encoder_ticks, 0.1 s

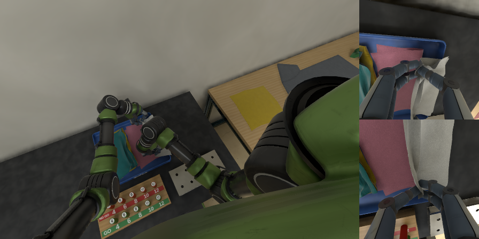R joints -26 -4 110 27 -91 120, 400 -35 61, 0 -16 -99, 0 -99 16, 0, tips 0 -4 141, 12 7 144, -12 5 143. L joints -16 25 68 48 -80 103, 598 -36 62, 0 -16 -99, 0 -99 16, 0, tips 0 5 142, 12 -8 144, -12 -7 144. Torso joints 732. Base. Camera 94 -29 861, 45 -22 -86, -43 -90 0
1756,2003,3296,2358,1012,3412,0,0,-4,141,12,7,144,-12,5,143,1862,2334,2822,2591,1139,3219,0,0,5,142,12,-8,144,-12,-7,144,732,0,0,2048

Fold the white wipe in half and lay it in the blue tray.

1720,2020,3262,2335,1032,3437,0,0,14,130,12,-10,136,-12,-10,135,1889,2324,2814,2615,1133,3187,0,0,-15,130,12,10,135,-12,10,135,732,0,0,2048
